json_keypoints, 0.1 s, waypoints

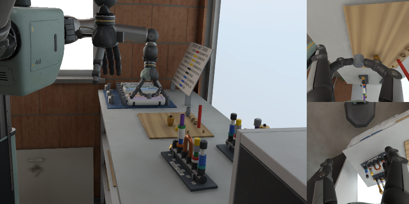R 361 -65 361, 0 0 -100, 0 100 0, 126, tips 0 -75 145, 23 74 147, 0 74 147, -23 74 147. L 362 606 122, 7 -33 -94, 96 26 -2, 19, tips 0 21 128, 23 -85 142, 0 -16 130, -23 -87 141. Base. Camera 711 -1074 573, -18 95 -27, 98 20 4
{"right": {"points": [361.4, -64.9, 480.7, 361.1, -138.3, 361.0, 361.2, 7.8, 360.5], "thumb": [0.0, -75.3, 145.1], "index": [23.0, 73.6, 146.7], "middle": [0.0, 73.6, 146.7], "ring": [-23.0, 73.6, 146.7]}, "left": {"points": [353.7, 645.6, 235.0, 381.1, 611.5, 121.5, 343.3, 601.2, 122.3], "thumb": [0.0, 20.8, 128.4], "index": [23.0, -85.3, 142.4], "middle": [0.0, -16.2, 129.9], "ring": [-23.0, -87.1, 141.3]}, "base": [0.0, 0.0, 0.000]}

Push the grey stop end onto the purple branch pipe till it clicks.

{"right": {"points": [361.5, -65.9, 480.4, 361.4, -139.1, 360.5, 361.5, 7.0, 360.3]}, "left": {"points": [365.4, 618.6, 247.6, 387.1, 581.9, 134.7, 362.4, 576.0, 134.7], "thumb": [0.0, 14.5, 125.5], "index": [23.0, -89.2, 139.6], "middle": [0.0, -7.6, 125.5], "ring": [-23.0, -89.1, 140.3]}, "base": [0.3, -0.1, -0.001]}
